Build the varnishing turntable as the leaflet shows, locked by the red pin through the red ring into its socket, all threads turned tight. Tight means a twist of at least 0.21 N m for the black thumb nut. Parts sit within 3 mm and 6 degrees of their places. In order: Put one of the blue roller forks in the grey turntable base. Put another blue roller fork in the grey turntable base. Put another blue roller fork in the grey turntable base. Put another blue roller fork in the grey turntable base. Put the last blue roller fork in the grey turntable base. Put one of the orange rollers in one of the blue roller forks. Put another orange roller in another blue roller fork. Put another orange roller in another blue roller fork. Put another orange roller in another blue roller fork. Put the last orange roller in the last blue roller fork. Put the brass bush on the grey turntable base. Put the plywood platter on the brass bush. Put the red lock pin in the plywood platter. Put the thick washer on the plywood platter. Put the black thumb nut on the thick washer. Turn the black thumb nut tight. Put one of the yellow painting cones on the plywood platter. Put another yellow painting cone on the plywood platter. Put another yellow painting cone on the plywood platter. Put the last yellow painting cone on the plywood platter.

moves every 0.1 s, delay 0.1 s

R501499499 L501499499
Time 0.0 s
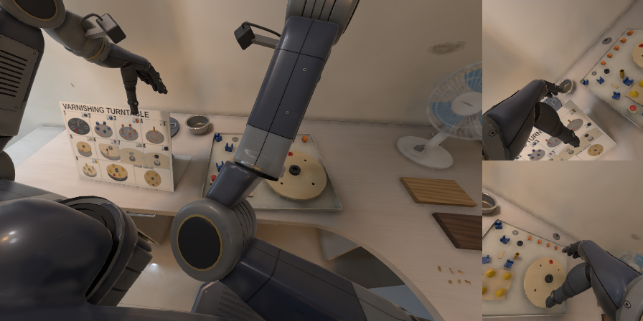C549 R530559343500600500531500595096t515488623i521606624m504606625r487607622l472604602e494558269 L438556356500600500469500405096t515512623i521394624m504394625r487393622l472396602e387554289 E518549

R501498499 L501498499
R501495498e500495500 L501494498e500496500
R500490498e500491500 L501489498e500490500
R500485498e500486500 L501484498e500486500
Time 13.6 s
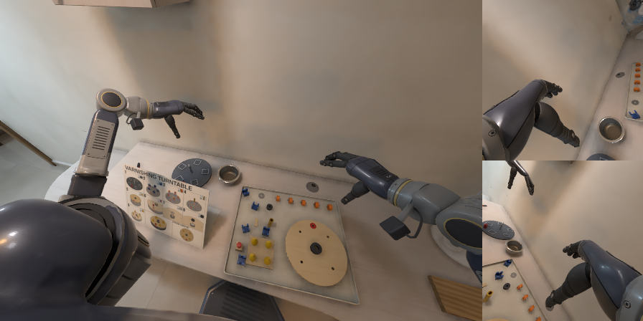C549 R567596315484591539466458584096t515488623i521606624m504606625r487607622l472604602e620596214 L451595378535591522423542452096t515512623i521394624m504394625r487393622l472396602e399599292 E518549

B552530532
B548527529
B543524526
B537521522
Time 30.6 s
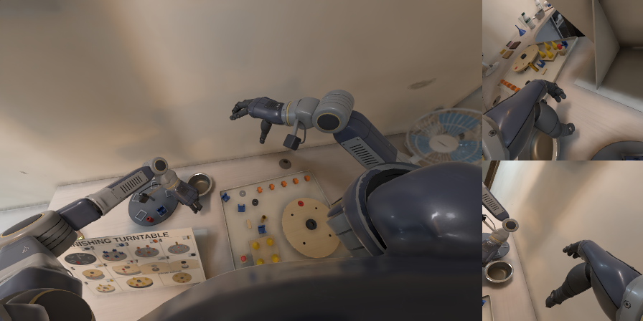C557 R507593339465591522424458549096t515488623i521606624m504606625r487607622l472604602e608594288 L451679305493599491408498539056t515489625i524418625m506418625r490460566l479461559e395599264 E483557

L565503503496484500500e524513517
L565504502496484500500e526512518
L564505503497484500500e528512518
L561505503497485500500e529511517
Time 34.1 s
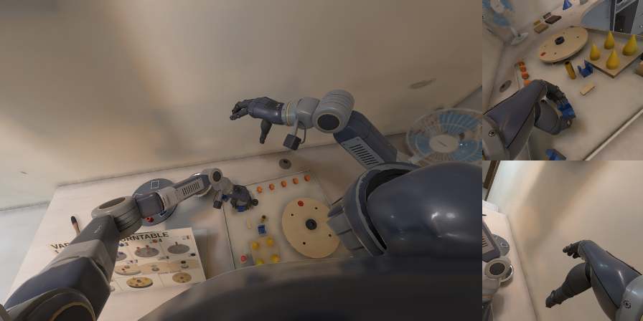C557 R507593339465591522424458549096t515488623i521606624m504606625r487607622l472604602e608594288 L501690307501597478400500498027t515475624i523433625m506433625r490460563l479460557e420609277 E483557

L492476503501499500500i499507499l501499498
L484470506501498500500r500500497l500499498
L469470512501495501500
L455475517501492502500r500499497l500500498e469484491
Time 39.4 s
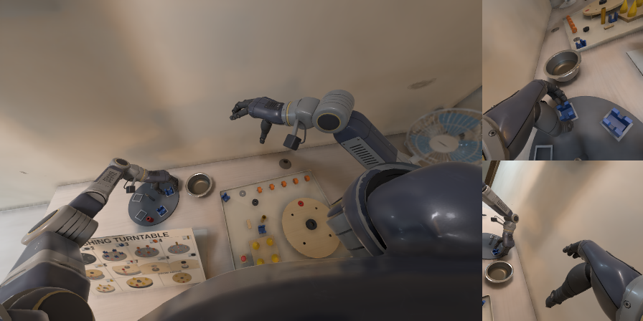C557 R507593339465591522424458549096t515488623i521606624m504606625r487607622l472604602e608594287 L412688328510597477411499454044t515483625i524424626m506424625r490459561l478460555e399602266 E483557

Lr500501505l500500503
L500498499r500500502l500500502
Lr500500502
L500498499
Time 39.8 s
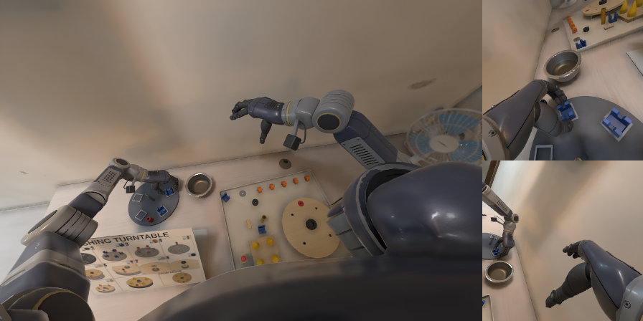C557 R507593339465591522424458549096t515488623i521606624m504606625r487607622l472604602e608594287 L412688328510597477411499454044t515483625i524424626m506424625r490460565l478460558e399602266 E483557

L500497498l501500501
L500491498
L500486499l501501501
L500484499
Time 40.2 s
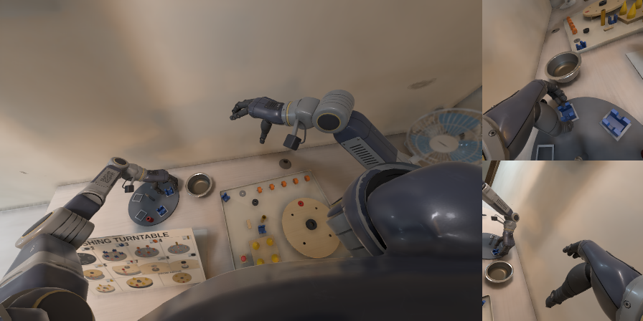C557 R507593339465591522424458549096t515488623i521606624m504606625r487607622l472604602e608594287 L412685328510597478411499454044t515483625i524424626m506424625r490460566l479461559e397601264 E483557

L501484499
L501490499
hold
hold
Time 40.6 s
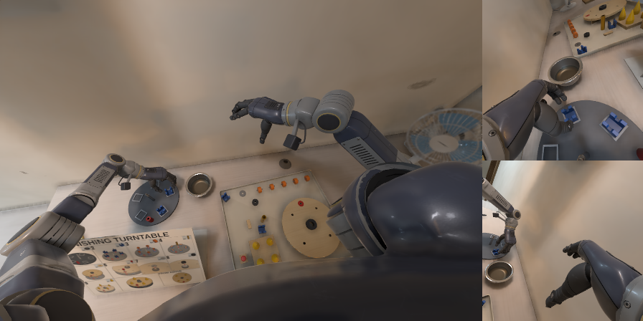C557 R507593339465591522424458549096t515488623i521606624m504606625r487607622l472604602e608594287 L412681328510597477411499454044t515483625i524424626m506424625r490460566l479461560e394600262 E483557

hold
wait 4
L501493499t500506500i500494500m500494500
L504487501500498500500e493493496
L511485508502493501500
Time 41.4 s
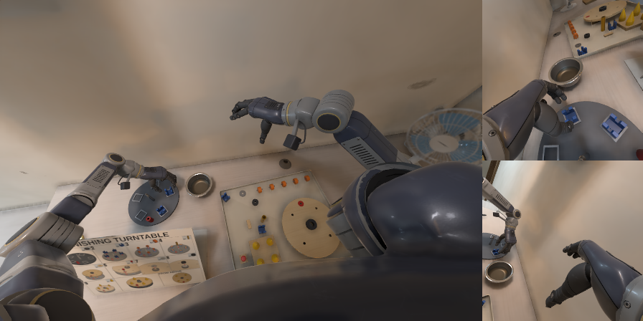C557 R507593339465591522424458549096t515488623i521606624m504606625r487607622l472604602e608594287 L413678328511597478412499453053t514487625i524419626m506419625r490460566l479461560e393598261 E483557

L520486515504488503500
L530487520505483504500
L536489524506478505500
L537491523506476506500e496496496
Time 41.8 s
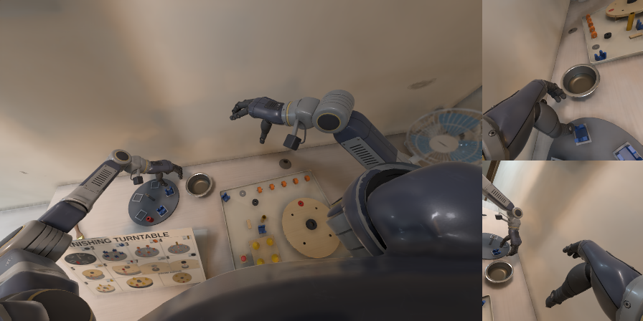C557 R507593339465591522424458549096t515488623i521606624m504606625r487607622l472604602e608594288 L424673337509599487426498432055t514489625i524418626m506418625r490460566l479461560e390599256 E483557

L536493520506476506500e496490504
L534494516506478506500e499492508
L531495512505479506500e504500509
L529496509504480506500e510508510
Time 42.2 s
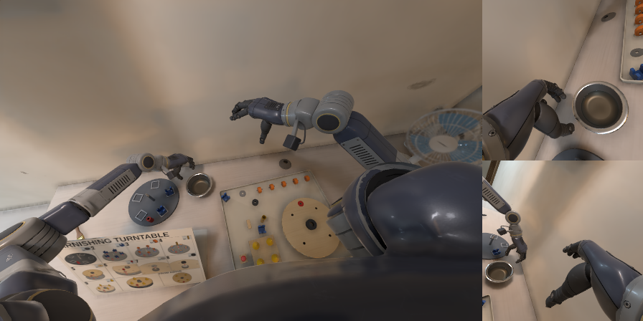C557 R507593339465591522424458549096t515488623i521606624m504606625r487607622l472604602e608594287 L439671345502600496453498412056t514489625i524418626m506418625r490460566l479461560e390596259 E483557

L529497506503479506500
L528497504503478507500
L528498501503477509500
L530500497502474510500
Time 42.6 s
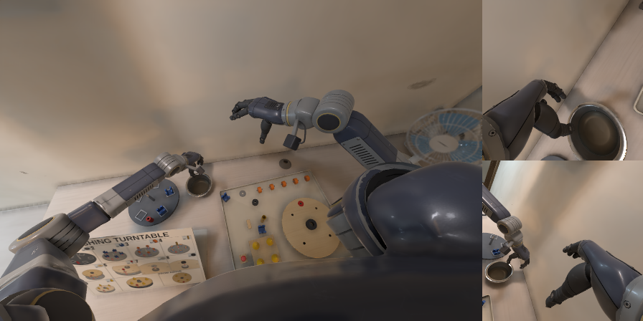C557 R507593339465591522424458549096t515488623i521606624m504606625r487607622l472604602e608594288 L451670348493600500483498402056t514489625i524418626m506418625r490460566l479461560e399605262 E483557

L533501491501471511500
L533502485500470511500e547514527
L532503479499470511500e549508529
L532506473497471511500e553505527
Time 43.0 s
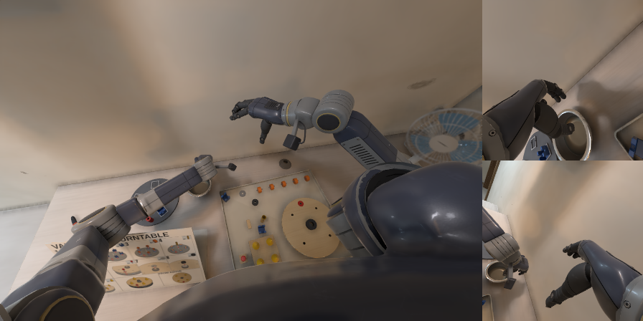C557 R507593339465591522424458549096t515488623i521606624m504606625r487607622l472604602e608594287 L465670342480598494526499403056t514489625i524418626m506418625r490460566l479461560e418612273 E483557

L532508468496471511500e556504522
L530510465495473510500e556502516
L528513465495475508500e552501509
L522517470495480506500e543501504
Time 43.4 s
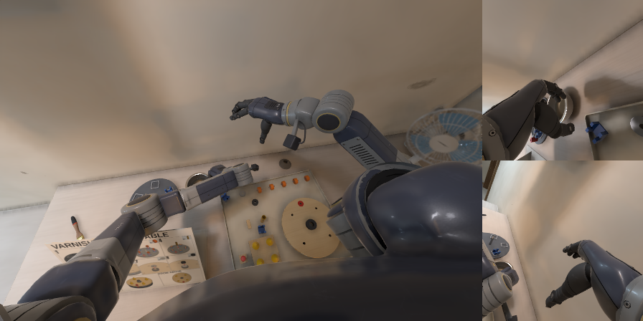C557 R507593339465591522424458549096t515488623i521606624m504606625r487607622l472604602e608594287 L479676326472593476565500424056t514489625i524418626m506418625r490460566l479461560e441614279 E483557

L516519476496486504500e533501501
L508518486498492502500
L503515494
L500508498
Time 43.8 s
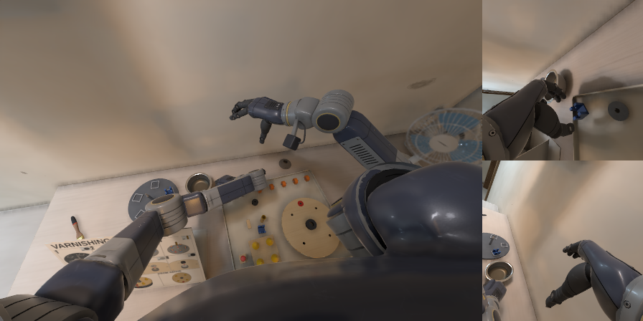C557 R506593339465591522424458549096t515488623i521606624m504606625r487607622l472604602e607594288 L483682321472591471572500431056t514489625i524418626m506418625r490460566l479461560e451614279 E483557

hold
hold
L499500499t501498500i500501500m500501500
L499505499t501494500i500505500m500505500
L498510499
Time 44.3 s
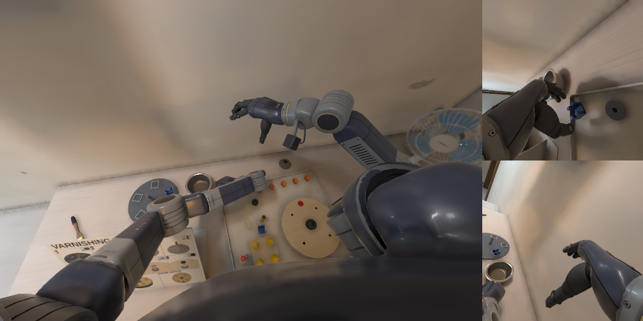C557 R507593339465591522424458549096t515488623i521606624m504606625r487607622l472604602e608594288 L483684321472591471572500431052t515486625i524420626m506419625r490460566l479461560e452614279 E483557

L499513499t500495500i500505500m500505500
L500513499500500500500t500496500i500506500m500505500
L499510499t500496500i500506500m500505500
L499507499t500495500i500506500m500505500
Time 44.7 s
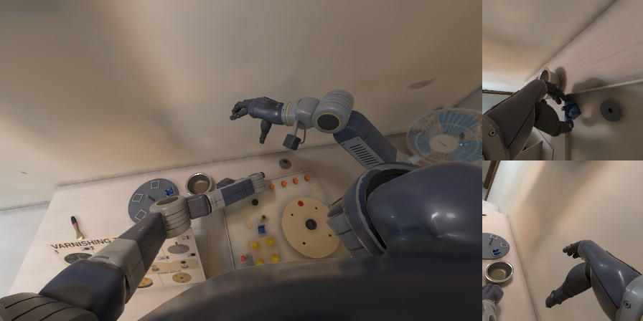C557 R507593339465591522424458549096t515488623i521606624m504606625r487607622l472604602e608594288 L482689321472591470572500431040t515481625i524426626m506425625r490460566l479461560e454615278 E483557

Lt500495500i500506500m500505500
L500501499t500495500i500507500m500505500
Lt500495500i500507500m500505500
Lt500499500i500501500m500505500
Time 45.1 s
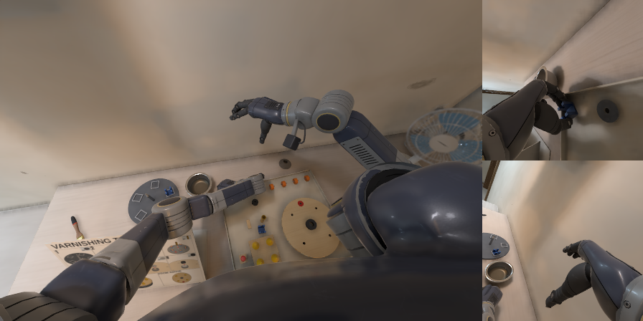C557 R507593339465591522424458549096t515488623i521606624m504606625r487607622l472604602e608594288 L482690321472591471572500431029t515477625i524433626m506432626r490460566l479461560e454615278 E483557

Lt500495499i500504499m500501500
Lt501489497i499507498m500503498r500499498l500499499
Lt501484496i499509497m500505497r500500497l500500497
L499498499t502483495i499510497m500507497l501500497
L499492499t502484496r500500497l501500497
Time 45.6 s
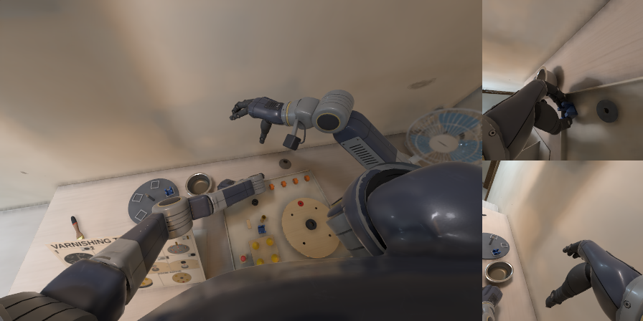C557 R507593339465591522424458549096t515488623i521606624m504606625r487607622l472604602e608594288 L482690321472591471572500431027t515475624i524434626m506433625r490460564l479461557e454615278 E483557

L499484499m500506498r500500497
L497474500t501489498i499508498m500504499r500500497l500500498
L492466503500499500500r500500497l500500498
L478465511500496499500t502487497i498508498l500499498e477493508
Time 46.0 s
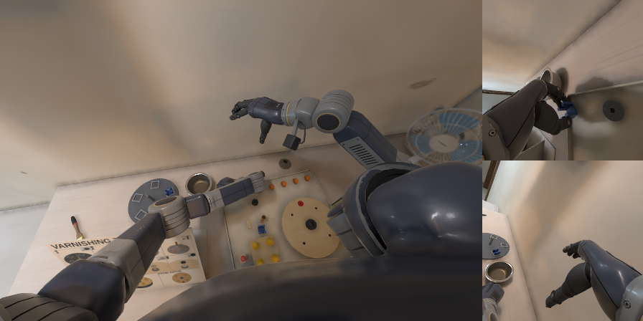C557 R507593339465591522424458549096t515488623i521606624m504606625r487607622l472604602e608594288 L482682321472591471572500431027t515476625i525434626m506433625r490460561l479461555e449614279 E483557

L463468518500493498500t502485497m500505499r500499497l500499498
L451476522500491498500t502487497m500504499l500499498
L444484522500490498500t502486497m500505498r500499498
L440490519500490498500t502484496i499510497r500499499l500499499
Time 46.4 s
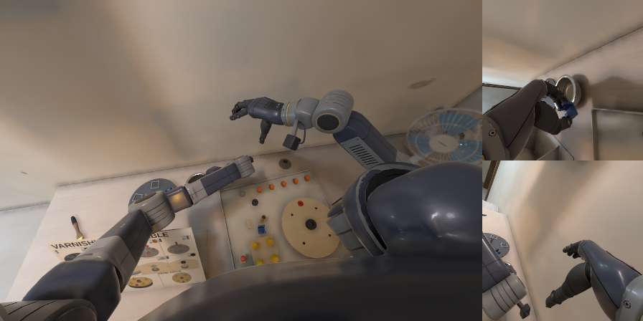C557 R507593339465591522424458549096t515488623i521606624m504606625r487607622l472604602e608594287 L465670330478592468579498439027t515476625i524434626m507433625r490459558l478459552e435612280 E483557

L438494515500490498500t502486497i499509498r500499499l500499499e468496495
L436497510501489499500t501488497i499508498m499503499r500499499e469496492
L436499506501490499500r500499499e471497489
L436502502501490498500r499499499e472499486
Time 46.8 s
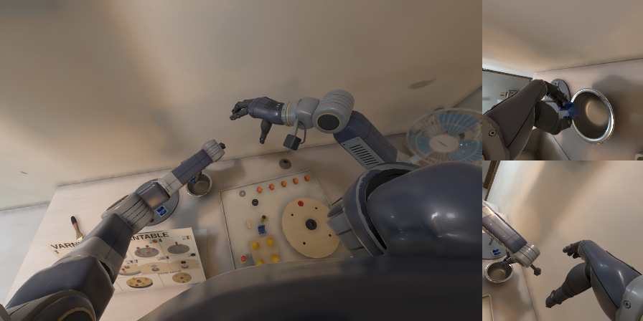C557 R507593339465591522424458549096t515488623i521606624m504606625r487607622l472604602e608594287 L435668336487593465589495454027t515475624i524434626m506433625r490458556l478458551e422611276 E483557

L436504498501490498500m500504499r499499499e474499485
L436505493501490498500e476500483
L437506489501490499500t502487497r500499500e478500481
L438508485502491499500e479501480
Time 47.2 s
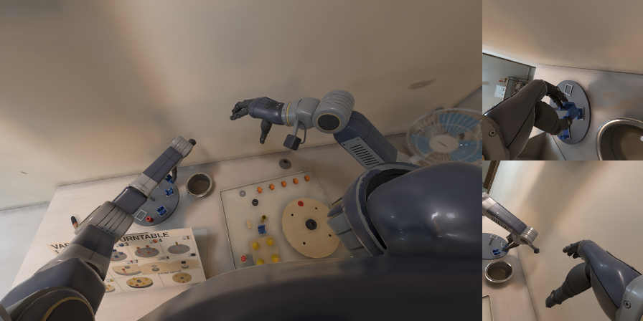C557 R507593339465591522424458549096t515488623i521606624m504606625r487607622l472604602e608594287 L411670335495593465594493466027t515475624i524434626m506433625r489457556l478458551e411611268 E483557

L439510482502491498500i499508498e481501479
L442512478501491498500t502486497m500505498e484501480
L447513476501491499500i499509498e487501482
L456515478501492499500t502484496m500506498
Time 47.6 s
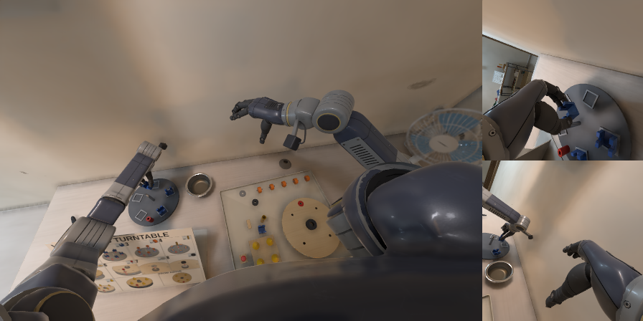C557 R507593339465591522424458549096t515488623i521606624m504606625r487607622l472604602e608594287 L385675327502594466597490479027t516475624i524434626m506434625r490457556l478458551e404611259 E483557

L467516482501494500500
L482516488501497500500t501484496
L493515495
L499509498
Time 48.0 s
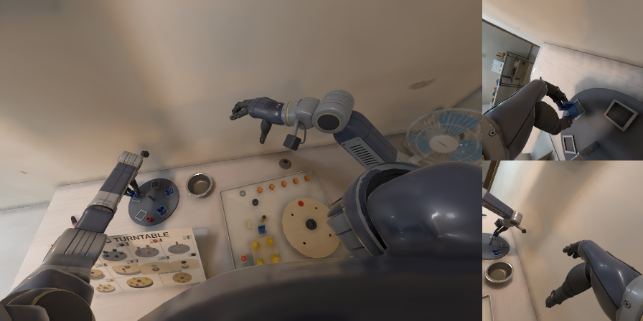C557 R507593339465591522424458549096t515488623i521606624m504606625r487607622l472604602e608594288 L373682321506594467599489487026t516475624i524434626m507434625r490457556l478458551e403612257 E483557

L501502499
hold
hold
L499501498502499500500
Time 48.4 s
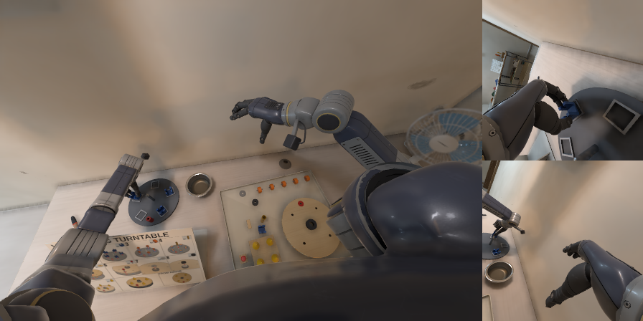C557 R507593339465591522424458549096t515488623i521606624m504606625r487607622l472604602e608594287 L373684320505594467599490486026t515475624i524434626m507433625r490457556l478458551e404613257 E483557

L498504498503497500500
L498505498
L499504498501499501500
L499502498
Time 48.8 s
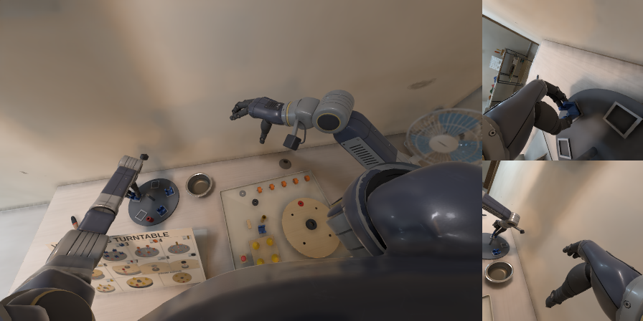C557 R507593339465591522424458549096t515488623i521606624m504606625r487607622l472604602e608594288 L372685320506595470599490489026t515475624i524434626m507433625r490457556l478458551e404613256 E483557

L499501498499500502500
L500501499497500504500
L502502501495500506500
L503503501495500507500
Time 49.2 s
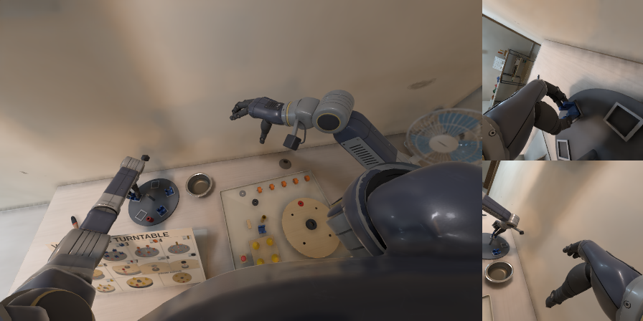C557 R507593339465591522424458549096t515488623i521606624m504606625r487607622l472604602e608594288 L372686320502595467599494489026t515475624i524434626m507433625r490457556l478458551e405613259 E483557

L503503501496500506500
L502502500498500503500
hold
Lt503484496i498510497
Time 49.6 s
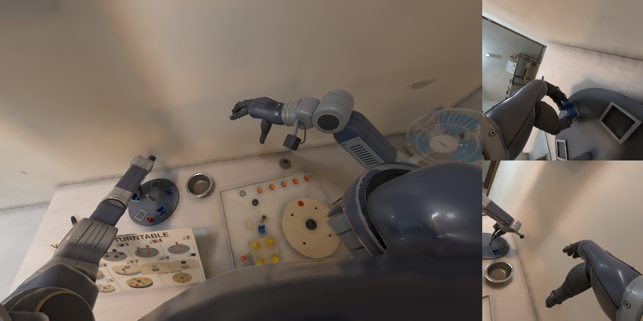C557 R507593339465591522424458549096t515488623i521606624m504606625r487607622l472604602e608594287 L373688320496593463599500489026t515475624i524434626m507433625r490457556l478458551e407612262 E483557

hold
hold
hold
Lt501492498i500505498m500503499
Lt501500500i501500500m500501500
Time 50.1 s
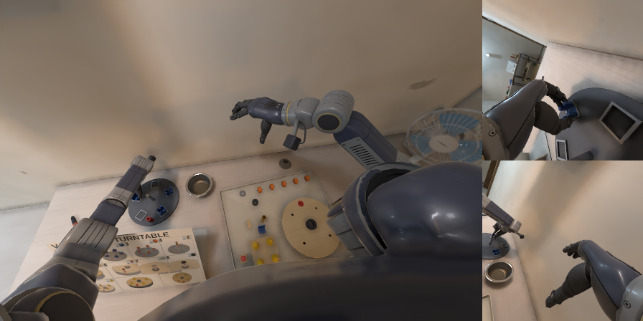C557 R507593339465591522424458549096t515488623i521606624m504606625r487607622l472604602e608594287 L373688320496593463599500489026t516475624i524434626m507434625r490457556l478458551e407612262 E483557

Lt500501500i500499500m500498500
Lt500502500i499497500m500497500
Lt500503500i499496500m500496500
Lt500507500i500490500m500493500r500501502l500501501
